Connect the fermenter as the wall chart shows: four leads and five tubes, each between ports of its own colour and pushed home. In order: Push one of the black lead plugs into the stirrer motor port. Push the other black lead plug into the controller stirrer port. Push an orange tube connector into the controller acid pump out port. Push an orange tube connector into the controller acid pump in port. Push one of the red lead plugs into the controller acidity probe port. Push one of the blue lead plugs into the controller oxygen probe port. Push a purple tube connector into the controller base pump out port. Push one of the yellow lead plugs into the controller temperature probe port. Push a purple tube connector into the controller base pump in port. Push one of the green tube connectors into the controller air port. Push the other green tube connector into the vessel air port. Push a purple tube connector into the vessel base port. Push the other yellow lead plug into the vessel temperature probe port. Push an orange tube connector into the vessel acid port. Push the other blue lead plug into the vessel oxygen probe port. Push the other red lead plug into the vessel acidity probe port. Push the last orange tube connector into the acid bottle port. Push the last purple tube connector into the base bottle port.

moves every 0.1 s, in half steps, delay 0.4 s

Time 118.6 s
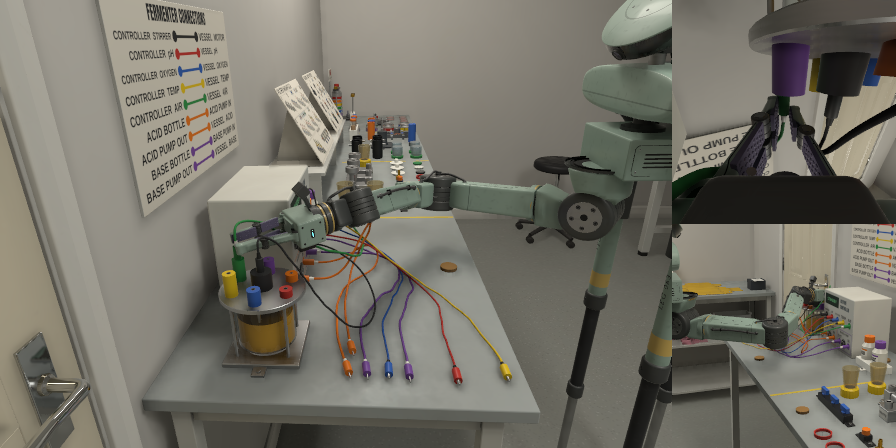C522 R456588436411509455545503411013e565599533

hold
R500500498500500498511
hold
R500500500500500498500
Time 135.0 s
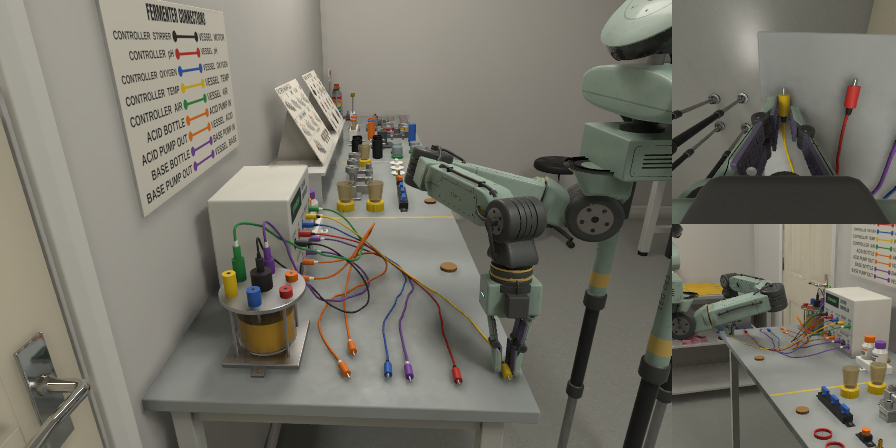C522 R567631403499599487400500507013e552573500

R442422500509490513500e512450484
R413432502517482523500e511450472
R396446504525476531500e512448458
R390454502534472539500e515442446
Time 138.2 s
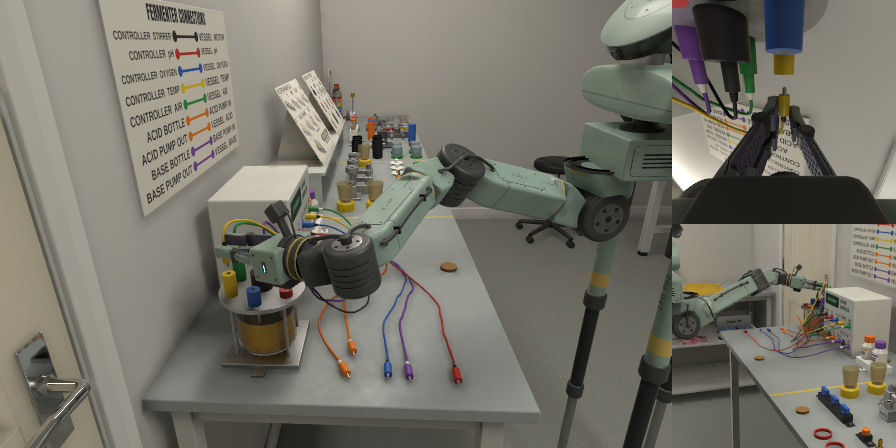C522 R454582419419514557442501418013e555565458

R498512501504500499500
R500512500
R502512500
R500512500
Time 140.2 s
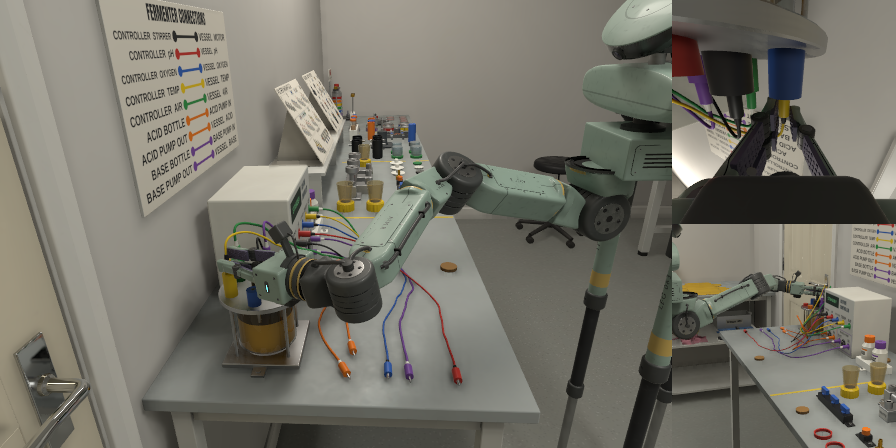C522 R454588419419510558442503418013e554569457

hold
R500500500500500500500
hold
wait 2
R498500500500500500511
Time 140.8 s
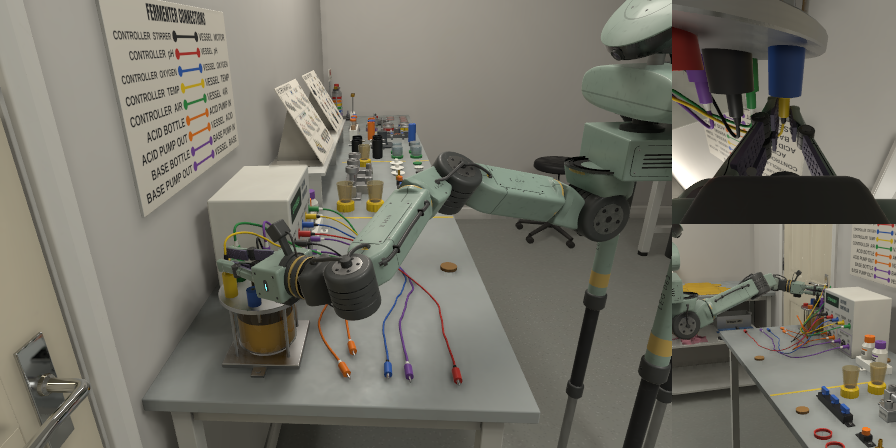C522 R454588419419511558442503419013e554569457

hold
hold
R500502500
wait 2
R507498496
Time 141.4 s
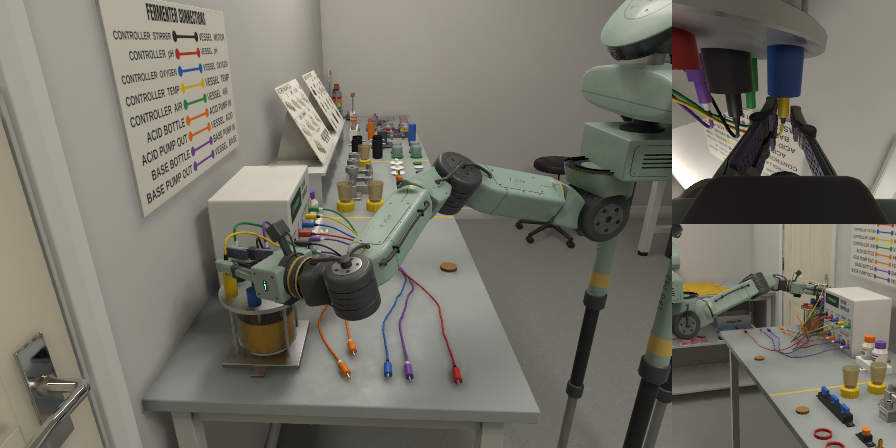C522 R454588419419511558442503419020e554569457

R532492477499500498500
R560486457495498495500
R582488440484494488500
R592492434469494482500
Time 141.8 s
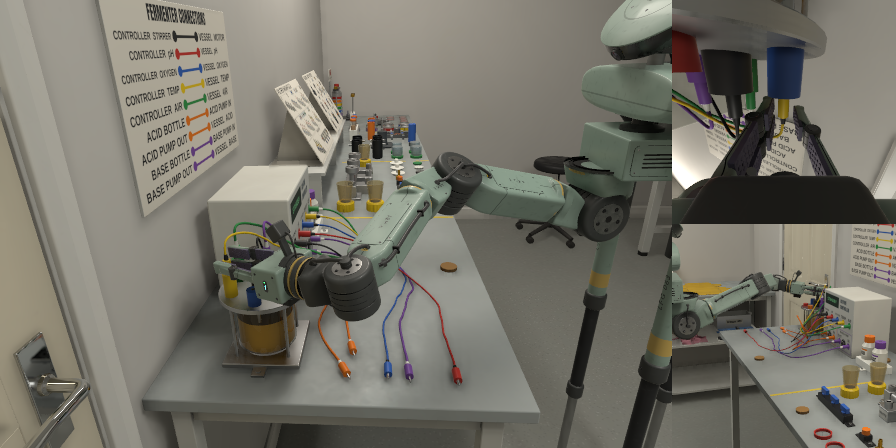C522 R454588419419511558442503419024e554569457

R593498432450496478500e509472504
R587502437434502474500e506482510
R581506447427510472500e501492515
R577514461424516467500
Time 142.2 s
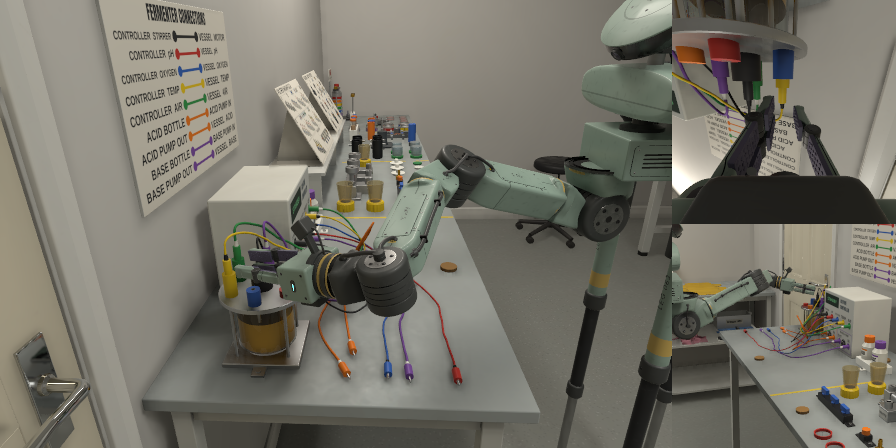C522 R467586409418520554445500417024e555566457

R572524484428522466500
R562534509431528463500
R542542537436532458500e476536574
R528548556441534453500e482526590
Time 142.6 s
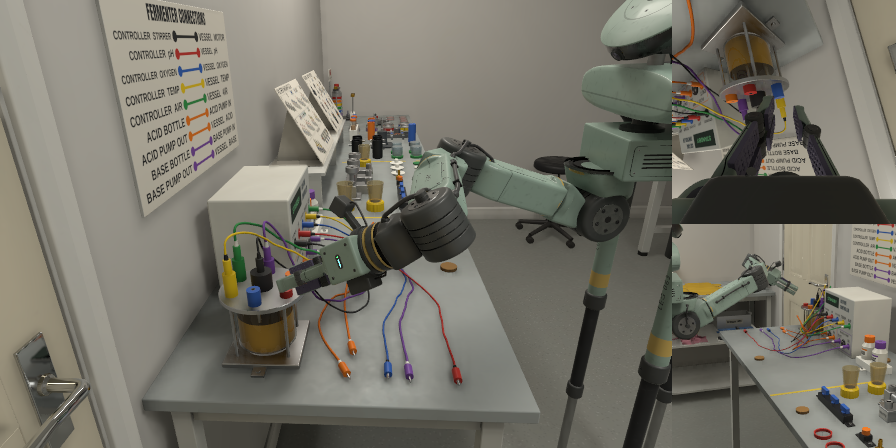C522 R485587397426555539440474424024e556562459

R519548564446536450500e491514597
R520550569452536445500e493530595
R523556574459534441500e497534590
R525564576468526443500e498546584
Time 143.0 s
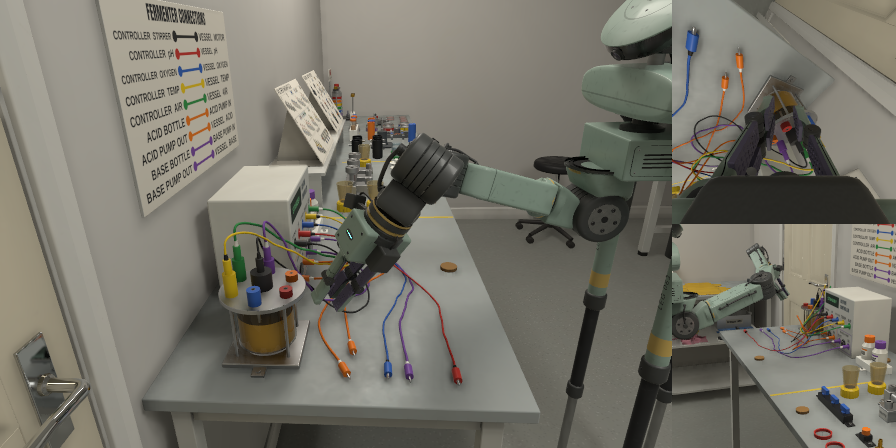C522 R496595402455588514417464458024e551568475

R521576567479516458500e500556576
R514580543489504477500e499560553
R507574520497500489500e499546529
R502556507
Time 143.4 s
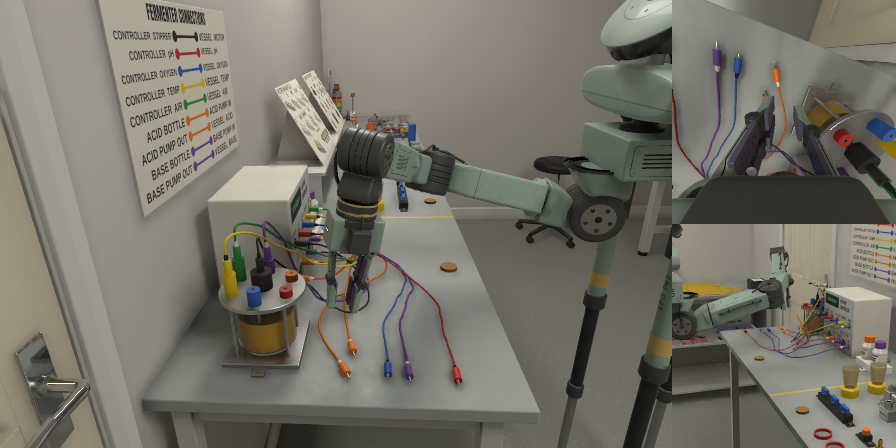C522 R501604414488599495402487484024e551572489

R500530502
hold
R500500500
hold
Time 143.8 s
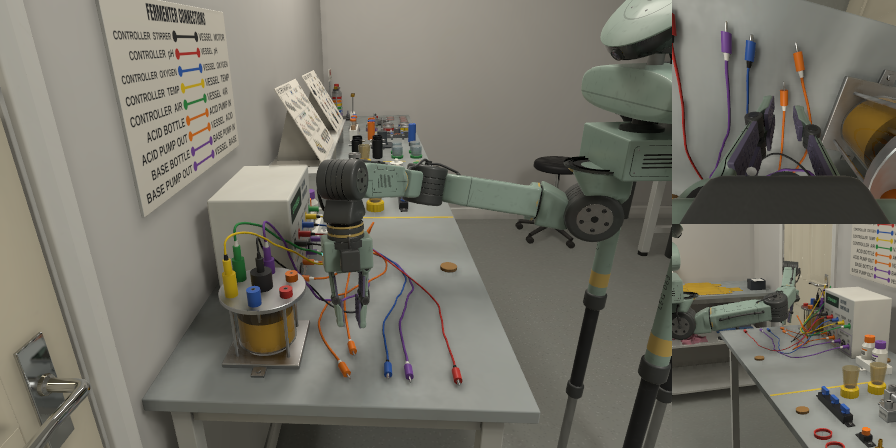C522 R503619422502599488401501488024e551583501

R502504500498500500500
R501514502492498498500
R501524504490496498500
R500530502
R500530500
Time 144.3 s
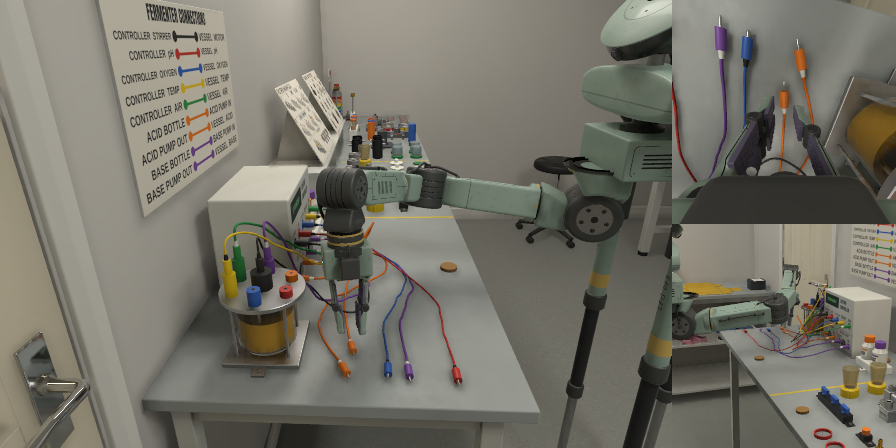C522 R503622422502599488401501488024e550585502

R500526498498500501500
R500520500
R500514502500500500500
R500508500500500500476
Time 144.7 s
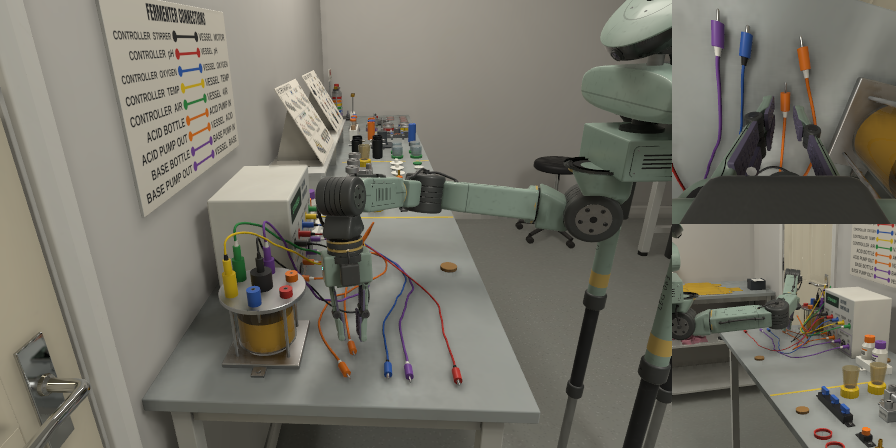C522 R503627423504599484401502486024e551589505

R500504500500500500500
hold
hold
hold
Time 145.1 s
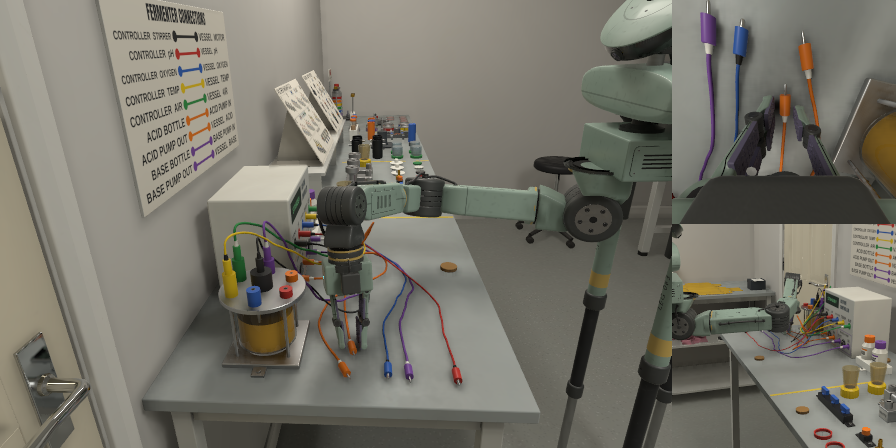C522 R503630423503598483401501486024e551592506

hold
R500492500
R500466500e500474498
R500434500500496500500
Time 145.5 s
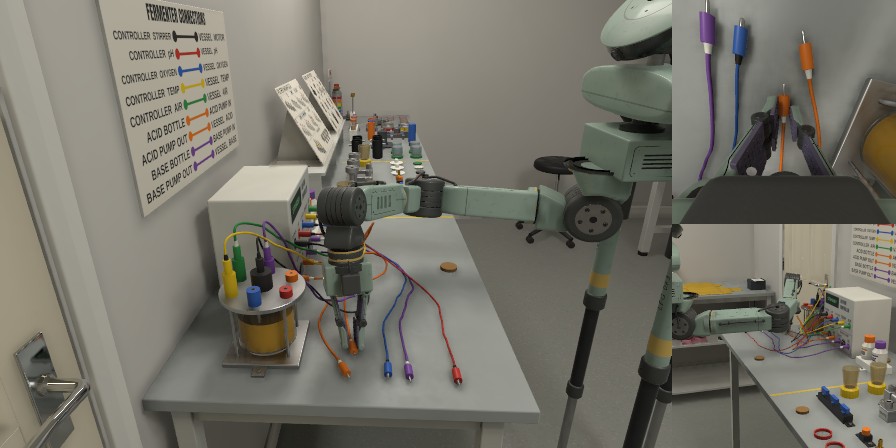C522 R503631423503598483401501486013e551592506

R500408500499480504500
R500408502500462508500
R499420504501440515500e503454486
R499440504505432524500
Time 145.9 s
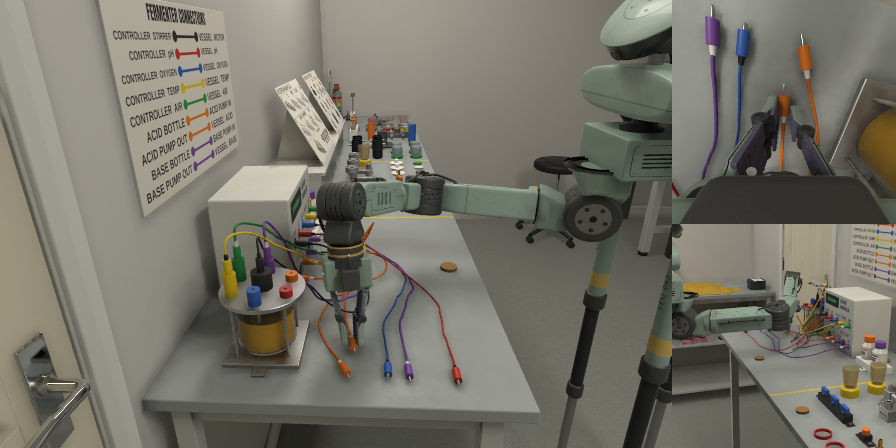C522 R503626423503598483401501486013e551591505

R498454501512438536500
R495464503517452547500
R495472503522462553500
R497474503525468551500e517462525
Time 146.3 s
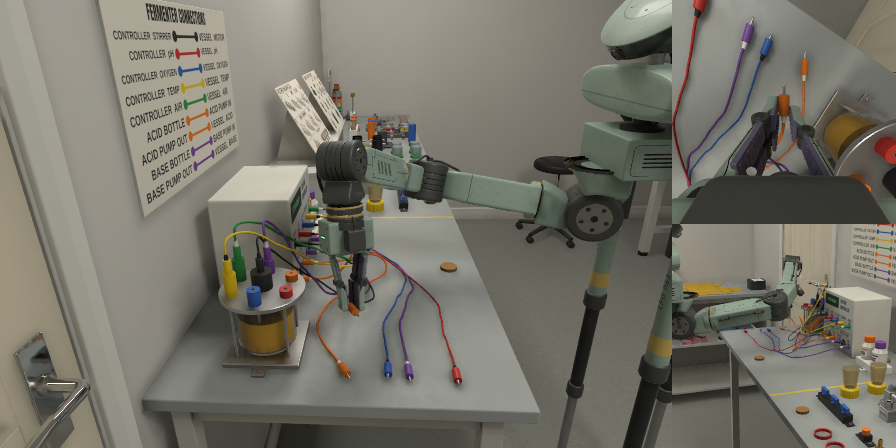C522 R503609423501599484410494456013e551581503

R497476503527470550500e517456516
R495476503529474550500e517456514
R496476501531478551500e517456506
R498474501533480549500
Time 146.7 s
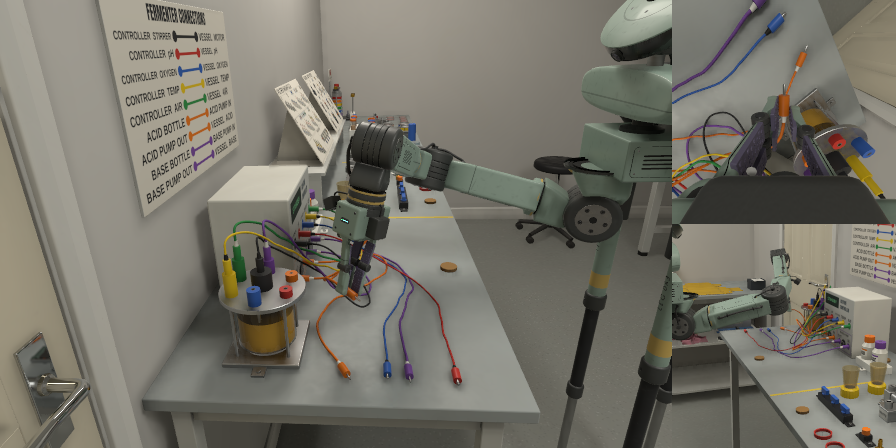C522 R503602424473596493435476428013e553575505

R498476501536484548500
R497474503538488548500
R497474503538490548500e501482480
R497472503538492548500e499486477
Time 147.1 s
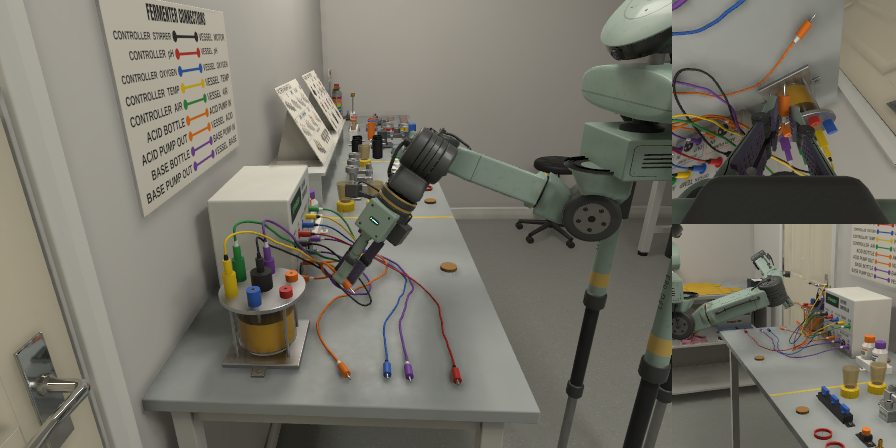C522 R502597424441581505459475412013e557566508

R493472504538496548500e494496474
R485468504533500549500e495494470
R465470510525504543500e495498478
R442478519514506534500e491516494
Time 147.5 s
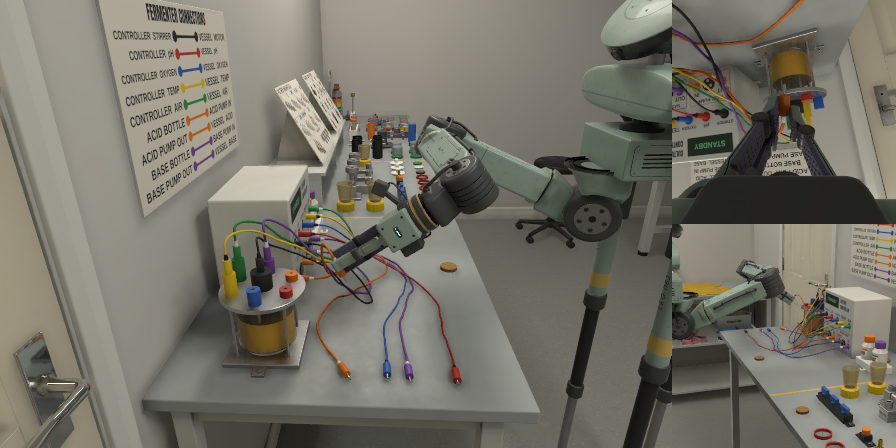C522 R501591425417553516474488404013e559558506

R426496523506504518500e486536509
R425514523
R436518519
R456514512
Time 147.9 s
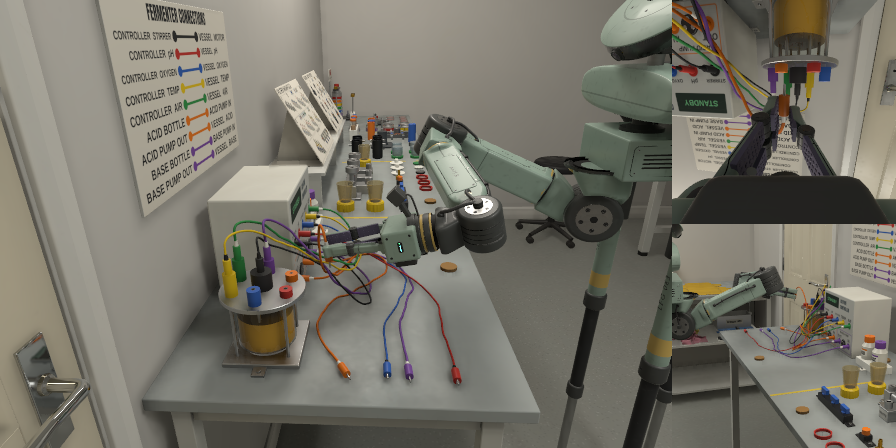C522 R496585427405520525475501403013e558557501

R478508505
R491502502500500500500
hold
hold
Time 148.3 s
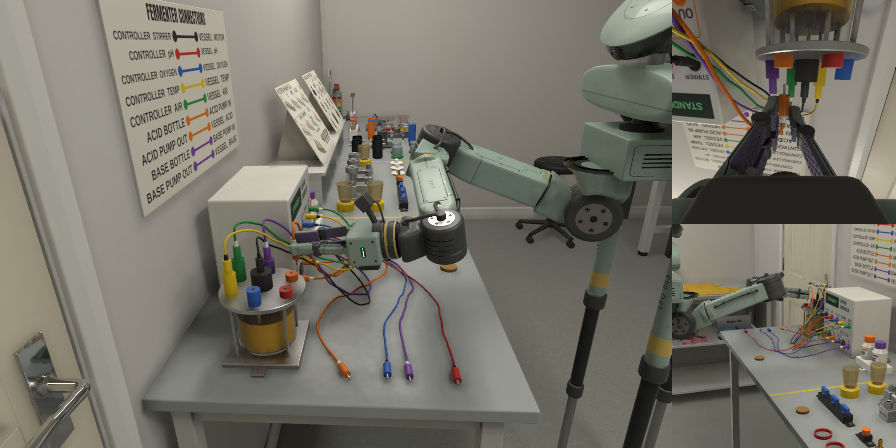C522 R482587431405515526473501404013e556563502

hold
R502502500
R502506500503500503500
R500510502505500503500
R500512502
R500512502502500500500
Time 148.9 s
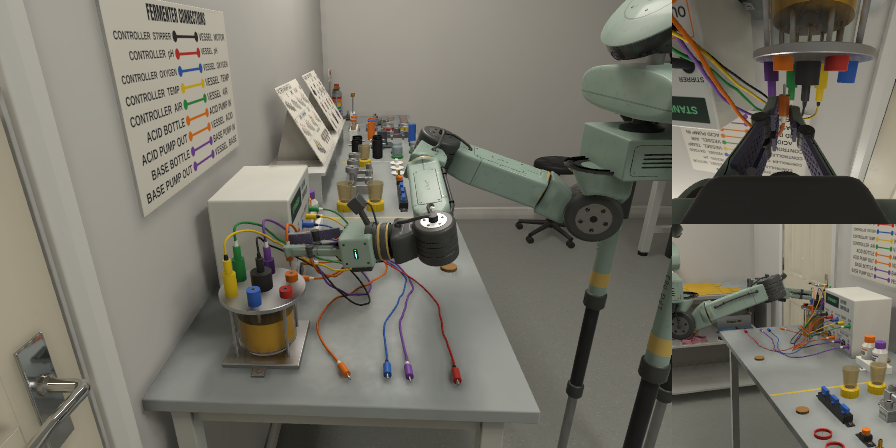C522 R480588431405515526474501404013e556564503

R500512500
R500512500
R500512500
R500512500
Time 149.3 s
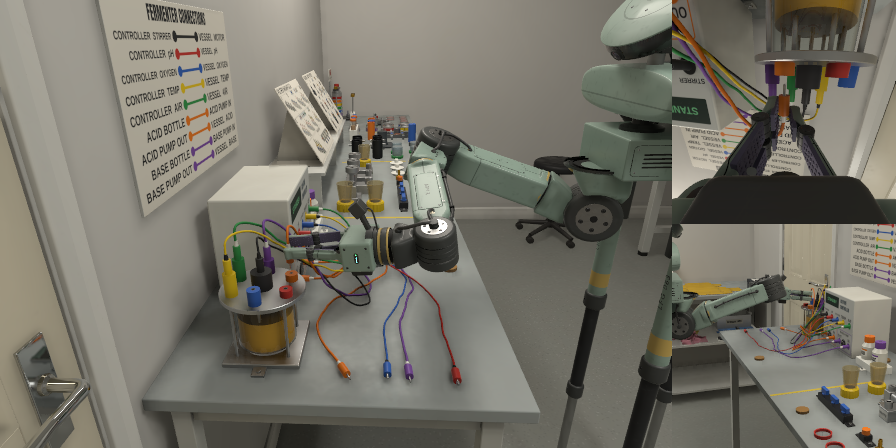C522 R480589431404513527474503404013e555564502

R500512500
R500514500
R500518500
R500518500
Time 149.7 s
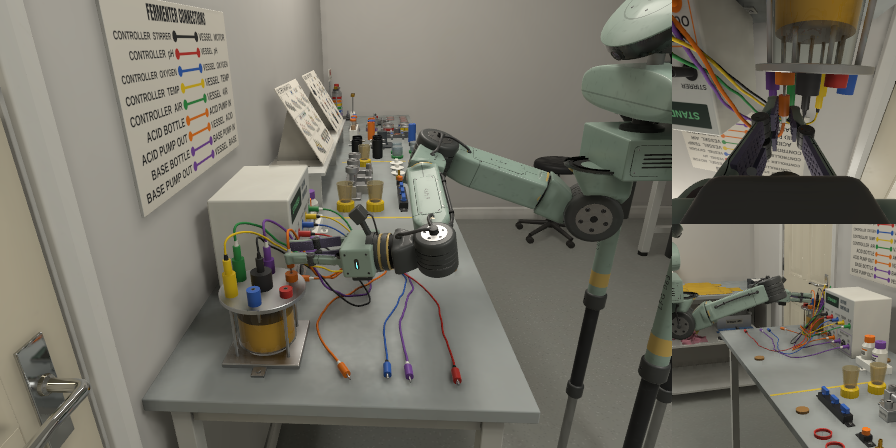C522 R480592432404513527474503404013e555566502

R500520500
R500522500
R500526500
R498530500
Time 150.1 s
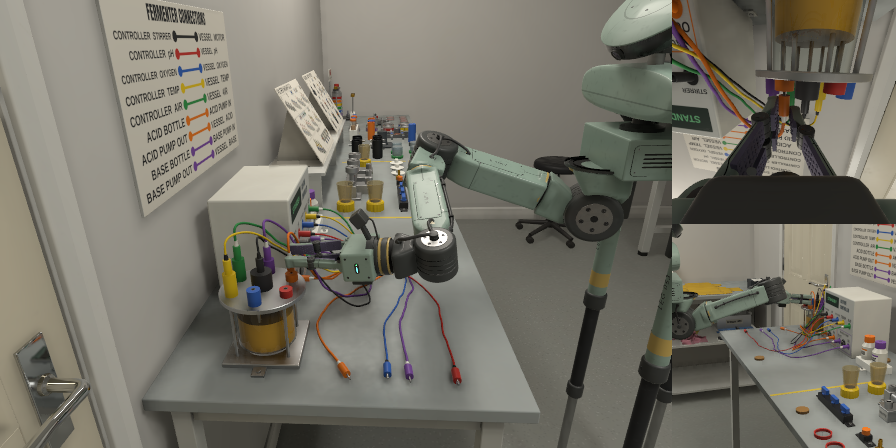C522 R480593431404512527474503404013e554567502

R498526500
R498532500
R496504499500500500500
R498502500499500496500
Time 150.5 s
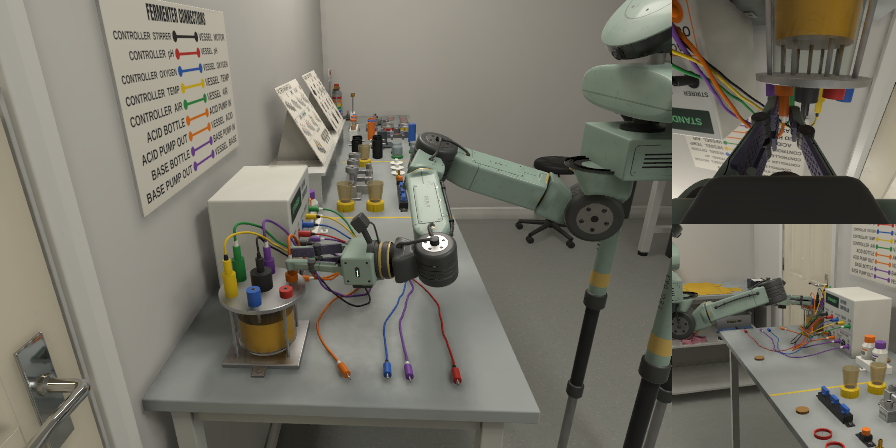C522 R480595431404510527473502404013e554568502

hold
hold
hold
hold
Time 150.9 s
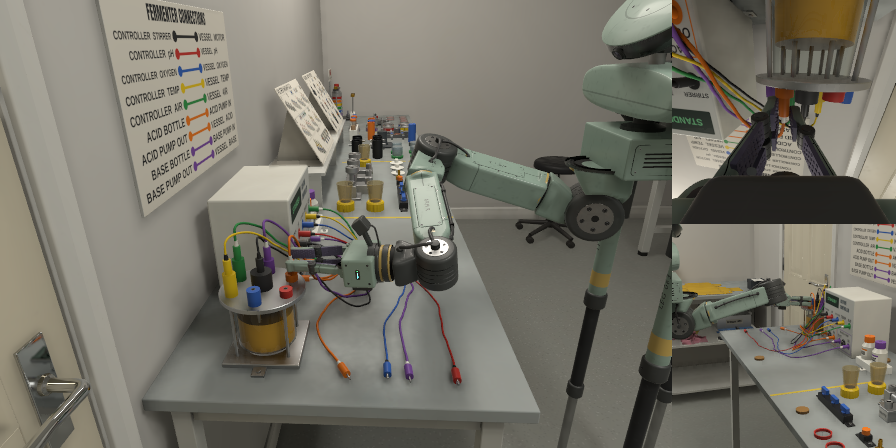C522 R481595431404509527473503404013e554568501

R500502500500498498511
R500502500499498496500
hold
hold
R501504502
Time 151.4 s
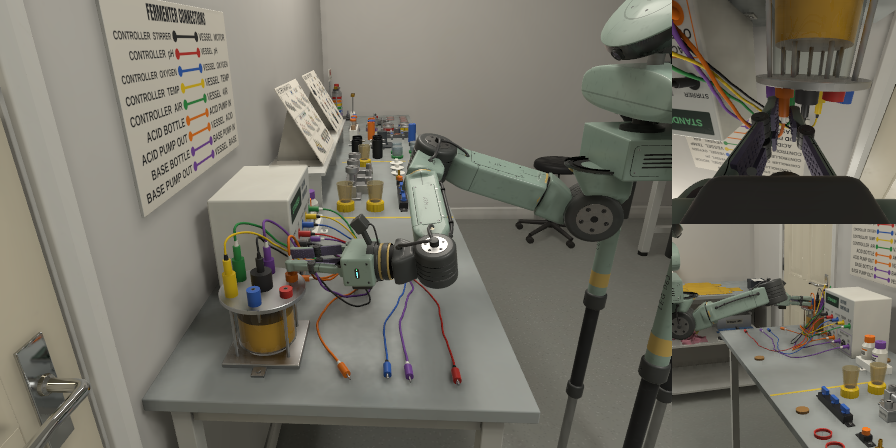C522 R480595431404511527473502404013e554568502

R524498495
R555492486
R577486479497498487500
R582490477491498469500
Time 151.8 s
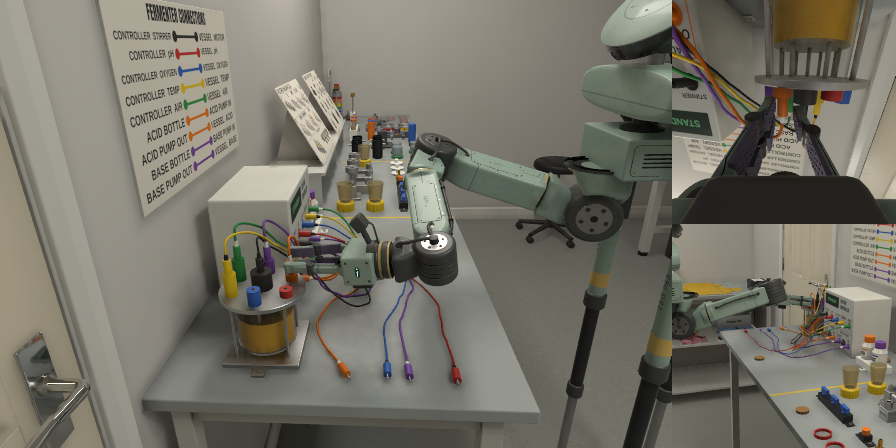C522 R480595431404512526474502403023e554568502

R568496482481498450500
R551500484474498438500
R537502490466504436500e499514514
R533504490460510437500e503498511
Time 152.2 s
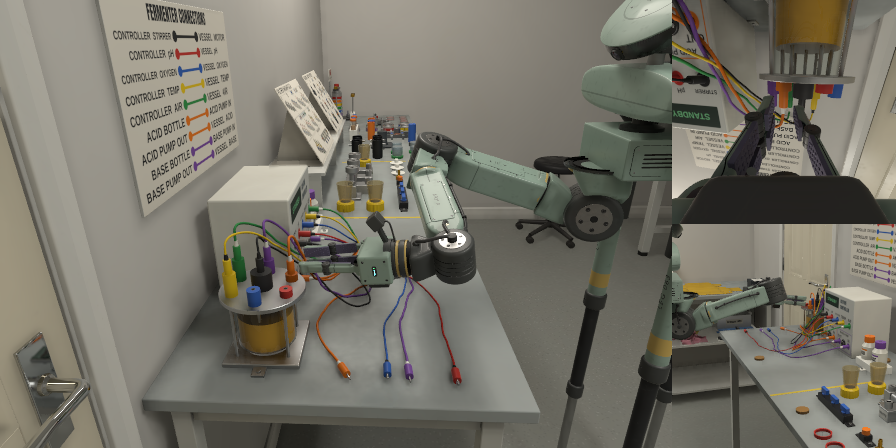C522 R489594429404515525475503403024e555567502

R533504490457516438500e507484506
R533504490458520436500e504490501
R532506487458526436500e503488497
R530508485460532437500e496504491
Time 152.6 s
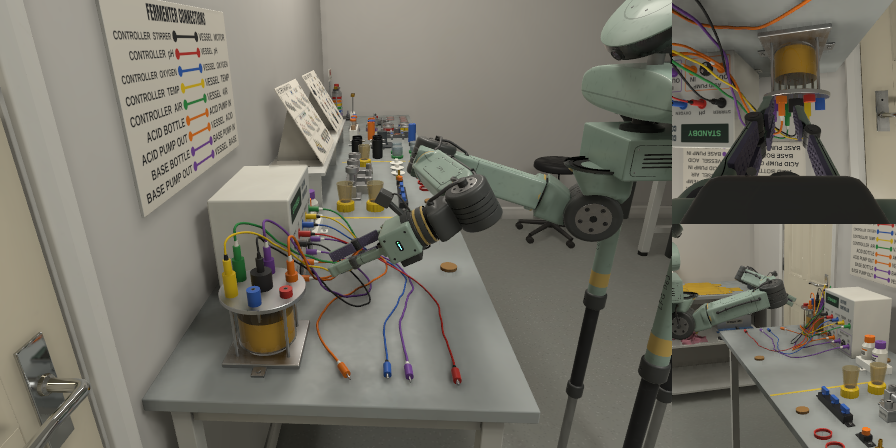C522 R501594426418554518475495403024e554569504

R529510482464540438500e494506484
R527514480469546439500e493506480
R523522473473558448500e490510475
R521530466480574456500e488520474
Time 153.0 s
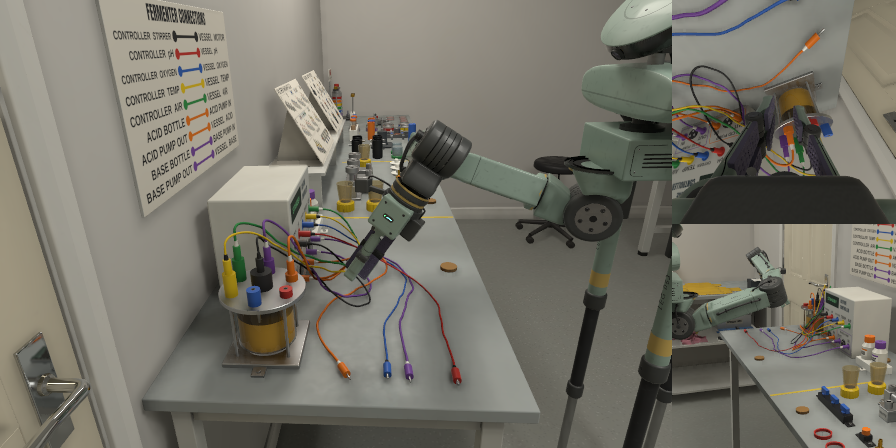C522 R508595423451587506457482411024e555567505

R521540458487588468500e488520474
R522546452495600480500e491510477
R519560455500584490500e494514484
R515578464501560494500e492524490
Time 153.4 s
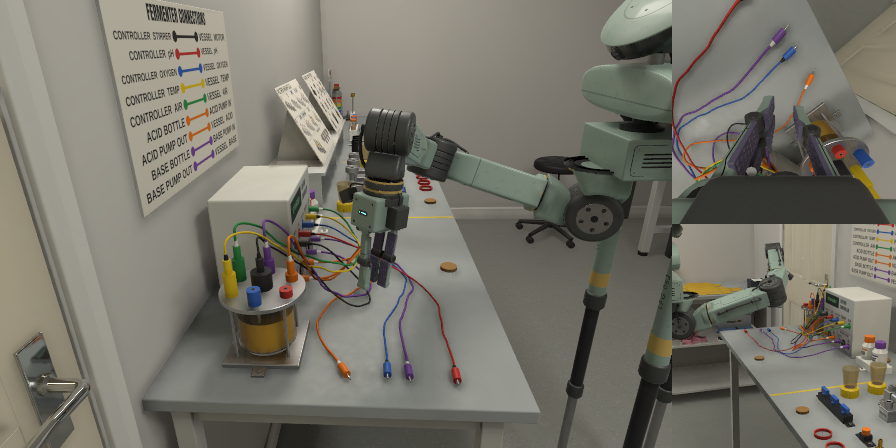C522 R513598419490599493425488435024e554568501

R509580480500532498500
R504566491
R502542499
hold
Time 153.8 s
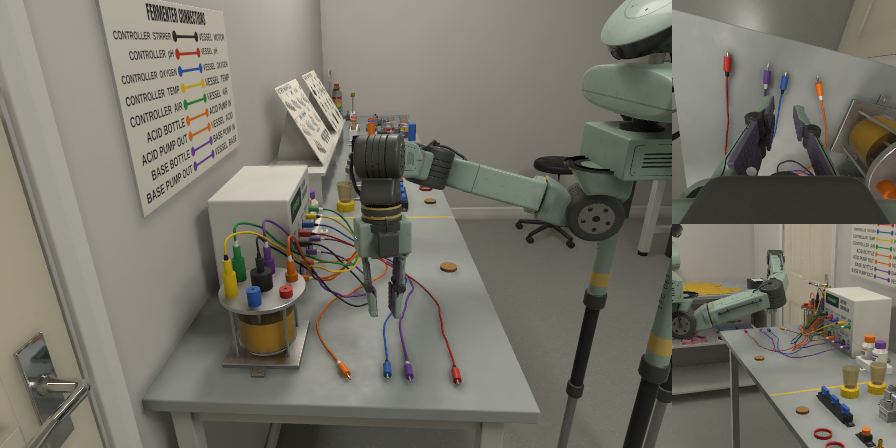C522 R518608410501599489400501493024e552571496

R500502500
hold
R500500500
R498510500498500501500
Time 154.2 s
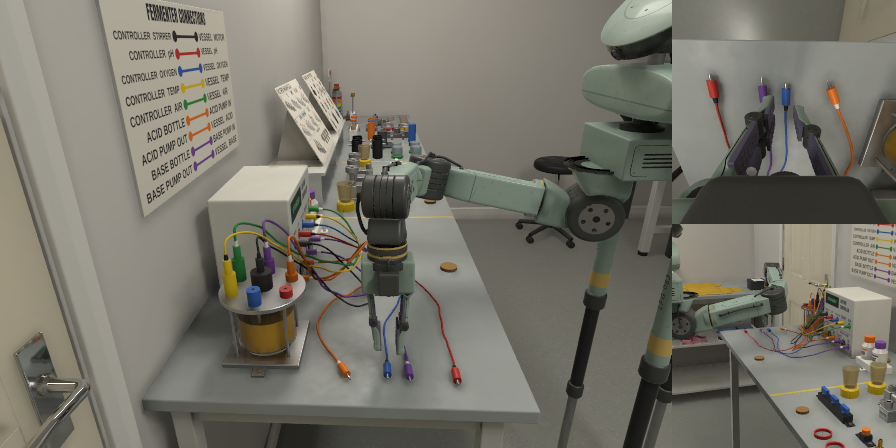C522 R519621407501599490400502508024e550577496

R496522499
R496530499498500501500
R498532500498500501500
R500528500e500510508
